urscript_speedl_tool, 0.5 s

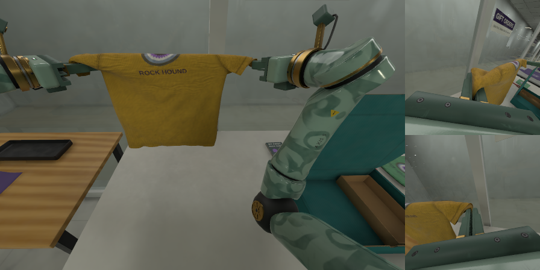R 148 114 436, -38 19 91, 92 0 38, 3. L -289 116 435, 63 10 77, 77 1 -63, 4. Base. Head 0 39. Camera 590, 0 63 78, 100 0 0

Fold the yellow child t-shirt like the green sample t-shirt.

speedl(in_tool([-0.131, 0.002, 0.055, -0.29, -0.13, 0.06]), a=5) # right
rq_move(253) # right
speedl(in_tool([-0.152, -0.040, 0.069, 0.00, -0.07, -0.01]), a=5) # left
rq_move(252) # left
set_base([0.000, 0.000, 0.000])
set_head([0.00, 0.00])
